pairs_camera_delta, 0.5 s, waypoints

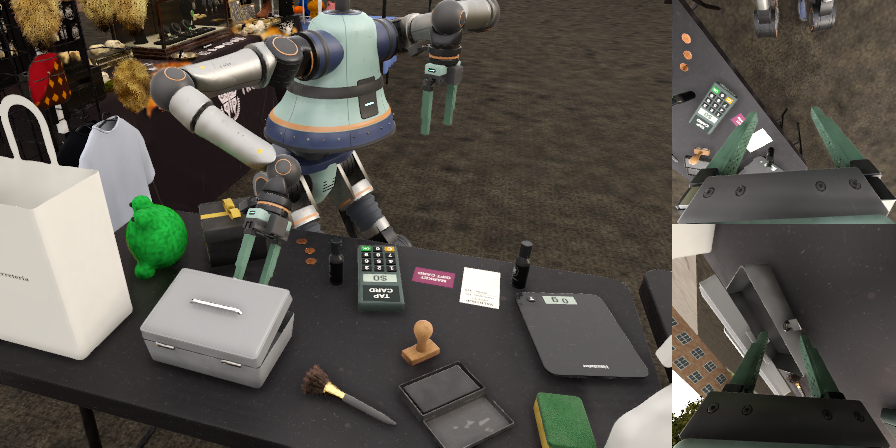R -160 113 959, -26 94 -21, 69 33 64, 46. L 230 -228 1175, 0 87 50, 69 -36 63, 80. Camera 645, 0 -87 -50

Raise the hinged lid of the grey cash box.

R: position x=-5 y=-32 z=-47 rotation rx=-5.3 ry=+19.6 rz=-4.8 grip=-9 | L: position x=+0 y=+0 z=+0
